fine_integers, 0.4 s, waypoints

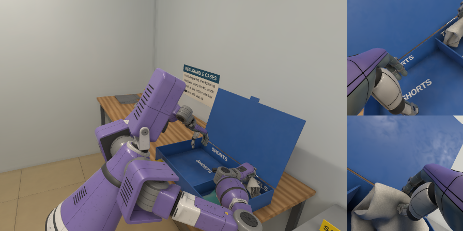R 659 -120 112, 66 1 -75, 75 0 66, 8, tips 16 38 123, 23 62 125, 6 60 126, -10 43 56. L 520 141 192, 0 0 -100, -100 5 0, 62, tips 15 -9 125, 21 -85 125, 4 -85 125, -13 -86 121. Base. Camera -162 -718 789, 47 80 -37, 87 -48 6
65921,-12003,11182,18008,18076,6827,751,1616,3850,12286,2325,6157,12525,609,6045,12555,-1013,4303,5563,51958,14078,19169,-21673,22709,-31,6160,1520,-851,12471,2094,-8524,12538,358,-8497,12531,-1303,-8575,12134,0,0,0

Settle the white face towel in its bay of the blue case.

64164,-11960,11458,17996,18074,6839,0,1676,4924,11887,2192,5218,12209,564,5259,12192,-1009,4252,5596,51947,14077,19177,-21672,22707,-31,6192,1528,-825,12469,2087,-8472,12537,363,-8454,12536,-1298,-8559,12135,3,-13,-1
